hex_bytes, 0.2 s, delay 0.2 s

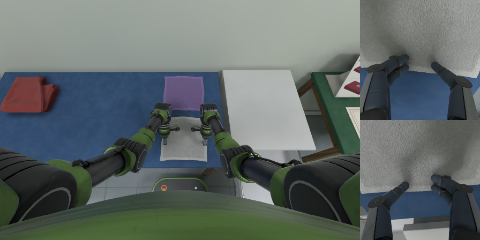R 145 1002 328, 0 100 1, 2 -1 100, 45, tips 0 -31 146, 12 31 147, -12 31 147. L -86 1003 332, 0 100 1, -1 1 -100, 45, tips 0 32 146, 12 -30 147, -12 -30 147. Base. Head 0 66. Camera 1806, 0 91 40, 100 0 0

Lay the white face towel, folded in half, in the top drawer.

8087F6816800800800A4E8008008008008008008008008008027FD826800800800A40800800800800800800800800800800800800800800
